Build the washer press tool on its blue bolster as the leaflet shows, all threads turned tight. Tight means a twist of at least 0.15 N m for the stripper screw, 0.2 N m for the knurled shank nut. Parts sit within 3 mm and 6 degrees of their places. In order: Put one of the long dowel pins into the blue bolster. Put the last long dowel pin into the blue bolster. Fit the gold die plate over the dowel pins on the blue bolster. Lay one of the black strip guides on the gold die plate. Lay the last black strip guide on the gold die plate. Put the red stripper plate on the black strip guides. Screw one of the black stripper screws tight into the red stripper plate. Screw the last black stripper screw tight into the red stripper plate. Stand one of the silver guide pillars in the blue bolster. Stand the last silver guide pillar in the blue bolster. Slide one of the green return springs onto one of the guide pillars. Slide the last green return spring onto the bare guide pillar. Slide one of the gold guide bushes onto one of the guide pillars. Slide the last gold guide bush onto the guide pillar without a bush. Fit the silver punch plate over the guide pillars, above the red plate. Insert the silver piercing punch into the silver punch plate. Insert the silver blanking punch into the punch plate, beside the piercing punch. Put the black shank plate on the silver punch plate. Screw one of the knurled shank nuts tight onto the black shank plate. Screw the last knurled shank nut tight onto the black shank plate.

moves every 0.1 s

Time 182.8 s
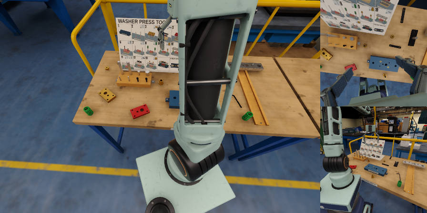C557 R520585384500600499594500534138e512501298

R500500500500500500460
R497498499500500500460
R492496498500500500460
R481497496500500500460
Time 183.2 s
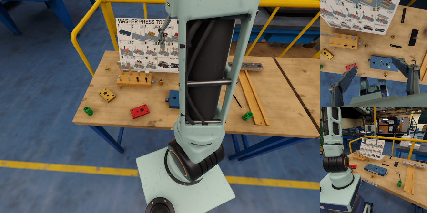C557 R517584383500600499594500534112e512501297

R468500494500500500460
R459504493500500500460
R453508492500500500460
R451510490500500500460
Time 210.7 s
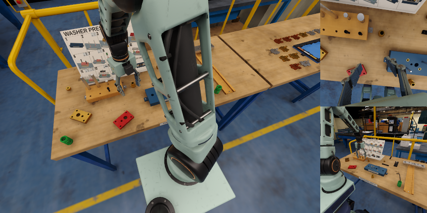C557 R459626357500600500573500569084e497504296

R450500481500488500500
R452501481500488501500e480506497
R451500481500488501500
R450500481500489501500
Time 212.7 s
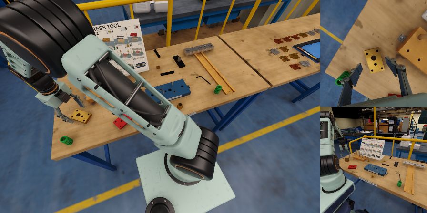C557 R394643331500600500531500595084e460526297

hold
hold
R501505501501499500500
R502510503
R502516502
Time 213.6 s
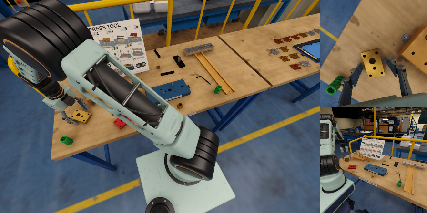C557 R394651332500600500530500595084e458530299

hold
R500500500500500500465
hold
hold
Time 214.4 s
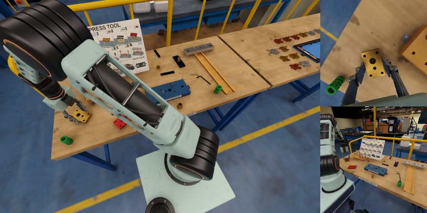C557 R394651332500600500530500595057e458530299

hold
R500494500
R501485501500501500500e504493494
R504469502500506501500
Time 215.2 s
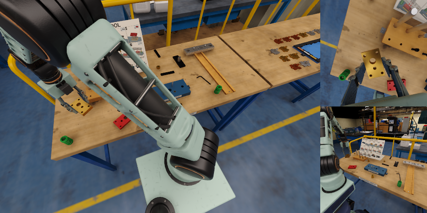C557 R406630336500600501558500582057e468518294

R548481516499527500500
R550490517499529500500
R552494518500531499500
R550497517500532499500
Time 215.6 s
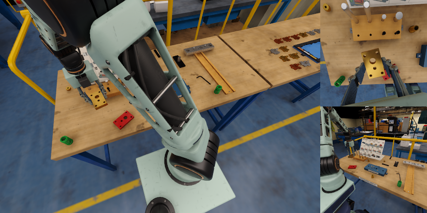C557 R427626343500600501588500548057e480509292

R550498517499533499500
R549498518500533500500
R550498517500533500500
R549498516500533499500
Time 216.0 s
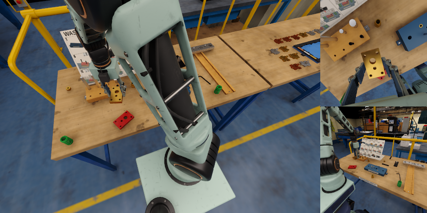C557 R449626351499600500600501500057e489505291

R548498516499532499500e510496499
R548498517500532500500
R550498517500533500500
R551498517500532499500
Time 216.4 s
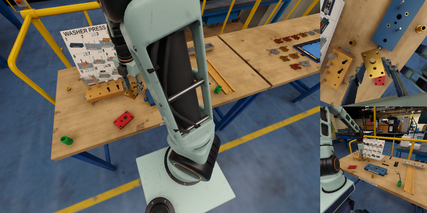C557 R470626358499600500588500452057e494503292

R551499518500531499500
R552499518500530500500
R551499517500528500500
R551499517500525499500
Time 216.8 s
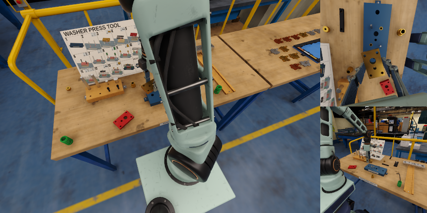C557 R492627365499600500558500419057e498503295

R549500516500522499500
R543503514500518499500
R535505512500513500500
R523507508500508499500
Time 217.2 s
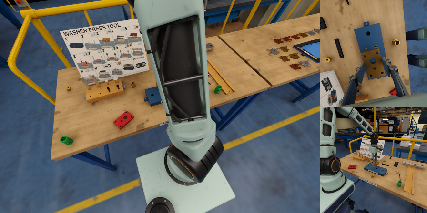C557 R510629371499600499537500407057e499505302

R511509504501504499500
R503507501
R501503500500500500500
hold
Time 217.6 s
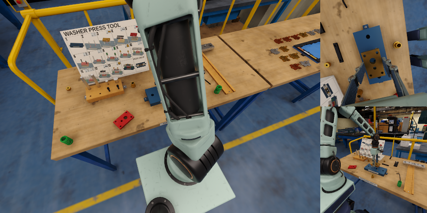C557 R511632372500600500535500406057e498507305

hold
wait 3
R500499499
R500500499
R500500499
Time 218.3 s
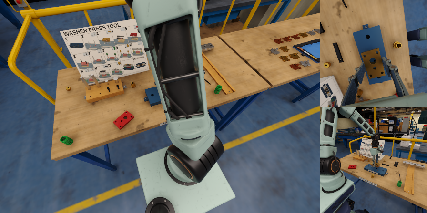C557 R511633372500600500535500406057e498507305

R501500499500500499500
R501501499
R500501500
R500501500
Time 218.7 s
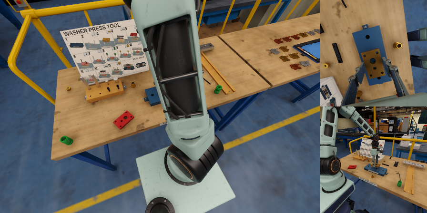C557 R511634372501600500535499406057e497507305

R500501500
R500502499
R500503499
R500503500
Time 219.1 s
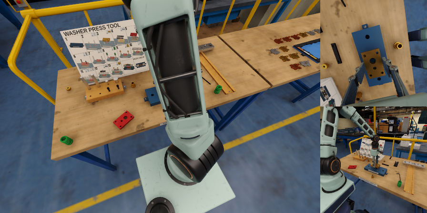C557 R511635371501600500535499406057e497508306

R500503500
R500503500
R500503500
R500503500
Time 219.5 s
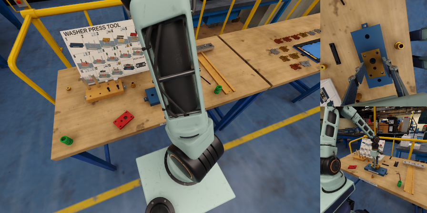C557 R511638372501600500535499406057e496509308

R500503499
R500503499
R500503500e495503503
R500503500e495504503
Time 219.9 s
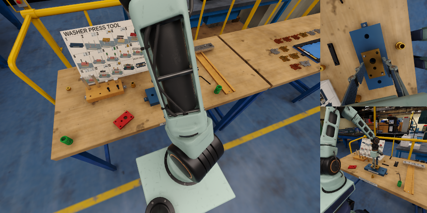C557 R511640371501600500535499406057e495510309

R500503500e498503503
R500503500
R500503499
R500503499
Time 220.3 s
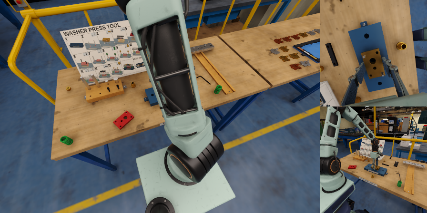C557 R511642371501600500535499406057e494511311

R500503500
R500503500
R500503500
R500502499
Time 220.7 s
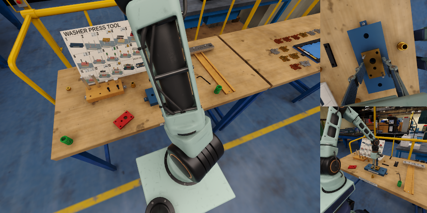C557 R512644372501600499535499406057e494511312

hold
hold
R500502499500500500512
R500501499
R500500500
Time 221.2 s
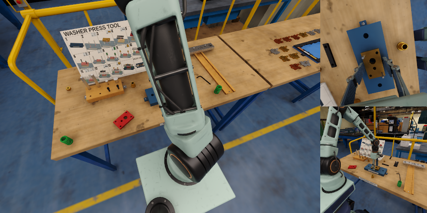C557 R512644371501600499535499406070e494512312

R500499500
hold
hold
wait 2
R500494500
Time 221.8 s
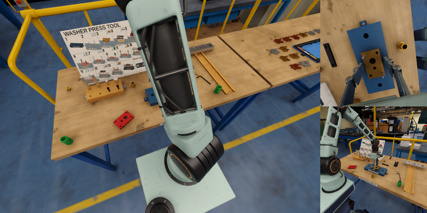C557 R512643371501600499535499406070e494511312

R500486500
R501475504
R502467510500501500473
R504469524
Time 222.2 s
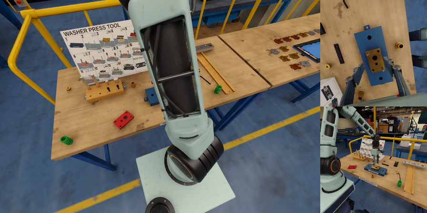C557 R512632375501600500534500406067e496508307

R506477537500501500500
R507487546500502501500
R507495549500502501500
R508501548500502500500
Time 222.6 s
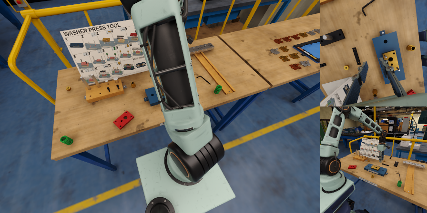C557 R515627395500600499532499405043e495514318

R507506547501502500500
R507513544501502501500
R507520540
R504527529501501500500
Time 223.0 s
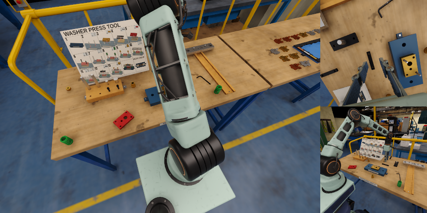C557 R518633413500600499529499404043e496527334

R502529517
R501524506502501500500
R501517502
R500510500
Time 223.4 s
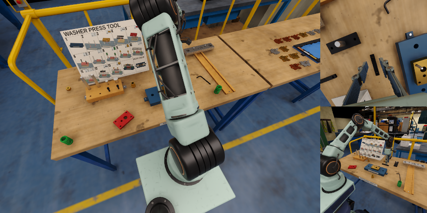C557 R518643416500600500528500404043e496534340

R499506500
hold
hold
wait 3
R500504500
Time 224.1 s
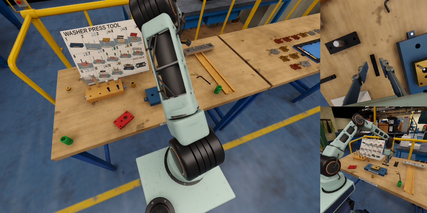C557 R518644416500600500528500404043e496534340

R500508501
R501513501499500500500
R501515501
R500512500
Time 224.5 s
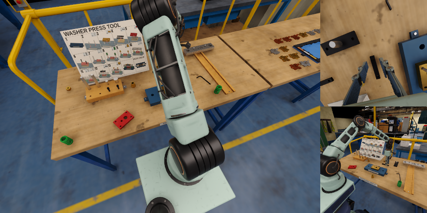C557 R518649416500600499528499404043e496537342

R499506500
hold
hold
R500500500500500501466
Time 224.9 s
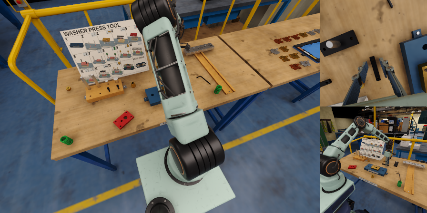C557 R518650416500600500528500404043e496538342

hold
R500500500500500500500
hold
hold
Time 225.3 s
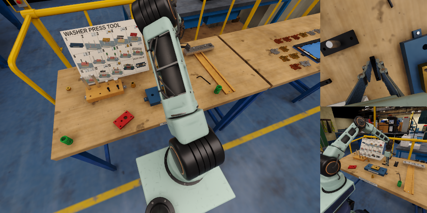C557 R518650416500600500528500404017e497538342

hold
hold
hold
hold
hold
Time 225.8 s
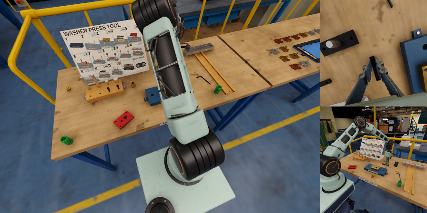C557 R518650416499600500528500404016e497538342

R500494500
R500486499
R500472497500499500500e497488490
R500462493
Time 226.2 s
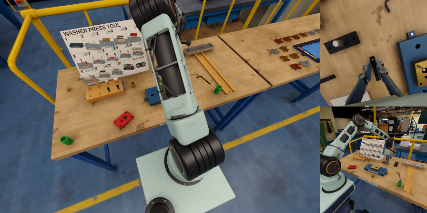C557 R518642415500600500529500404016e496535340

R499458484500499500500
R498461474500498500500
R497471462500498500500
R497483454499498500500
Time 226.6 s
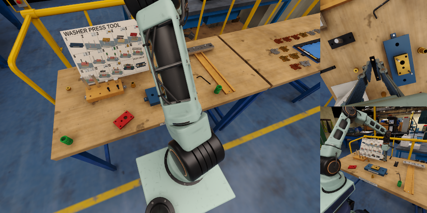C557 R517627402499600501532501405016e496521327

R497493451499498500500
R497500453499498500500
R496505458
R497507466499499500500
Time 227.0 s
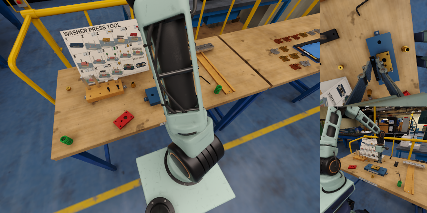C557 R516628383499600501534501406016e498510312

R499510479
R500512489
R499509497
R500505499
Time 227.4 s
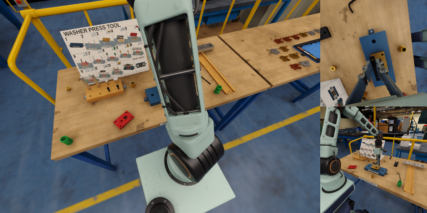C557 R515632378499600500534500406016e498509310

hold
R500500500
hold
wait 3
R499501501499500499500
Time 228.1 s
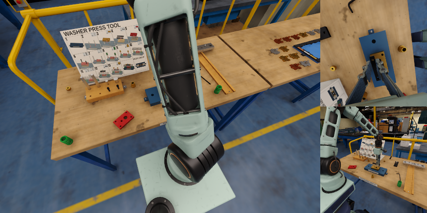C557 R515632378499600500534500406016e498509310

R499502501
R499502501
R500502500
R500502500
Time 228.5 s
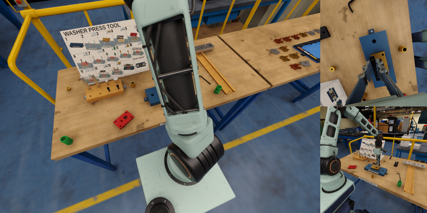C557 R515633379500600499534499406016e497510311

R500503500
R500503500
R500503499
R500504500
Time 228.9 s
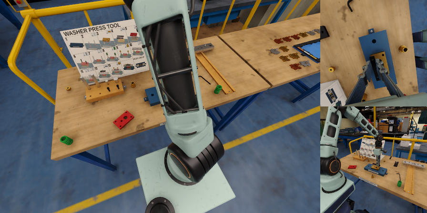C557 R515634378500600499534499406016e497510312

R500505500
R500505500
R500504500
R500504500
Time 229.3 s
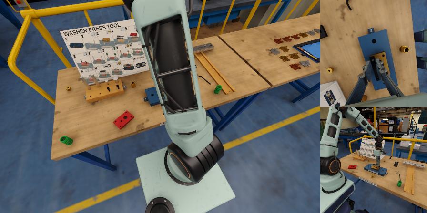C557 R515637379500600499534499406016e496511313

R500505500
R500505500
R500505500
R500505500
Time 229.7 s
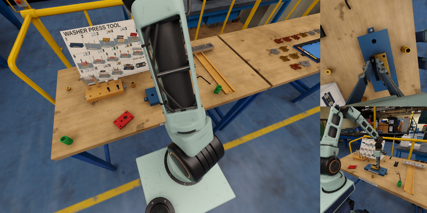C557 R515639378500600499534499406016e496512315

R500503500
hold
hold
R500501500500500500513
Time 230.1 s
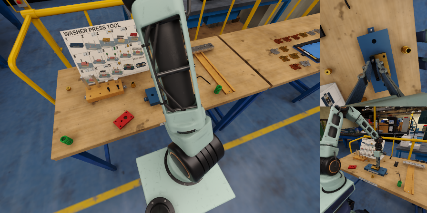C557 R515639379500600499534499406016e496512315

hold
R500500500
hold
hold
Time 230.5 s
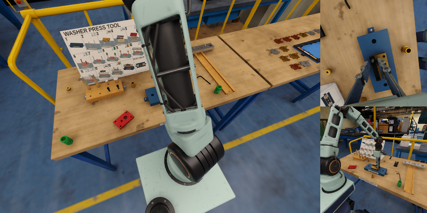C557 R515639378500600499534499406030e496512315

hold
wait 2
R500494500
R499486501500498500513
R496475507500490500500
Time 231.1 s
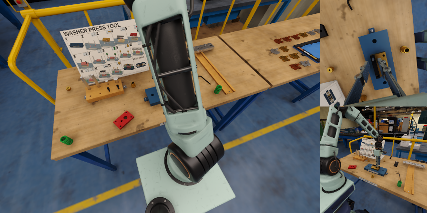C557 R515635379500600499537499407035e497511313

R493469516500482500500
R488475528500475500500
R484487536499470500500
R482497541500468500500
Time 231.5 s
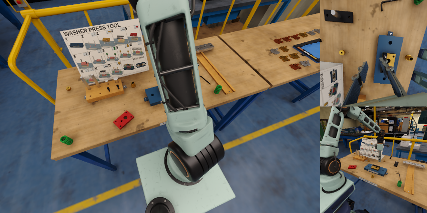C557 R509626392500600499570499429043e498512315

R483503540501469500500
R485511535501473500500e495522527
R488519528500479500500e495521525
R492518516501487500500e497514516
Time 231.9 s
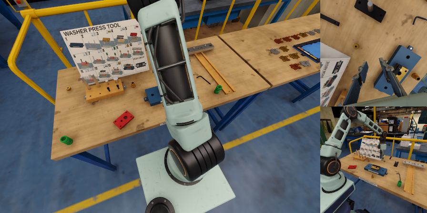C557 R503632406501600499591499459043e496521327

R498510506501495501500
R500503500501499501500
hold
R500501500
hold
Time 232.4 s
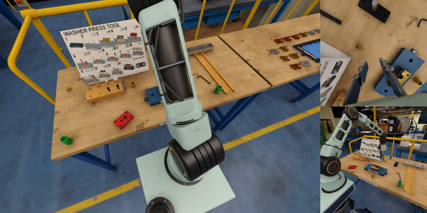C557 R503633406500600500592500461043e496523329

B501499500
B508495500
B521488500
B534481500
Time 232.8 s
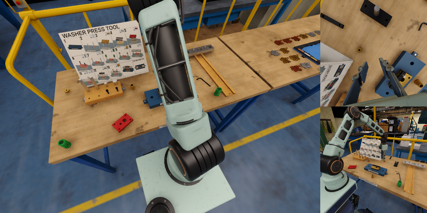C557 R503633406500600500592500461043e496522327

B542476500
B543475500
B538478500
B528484500
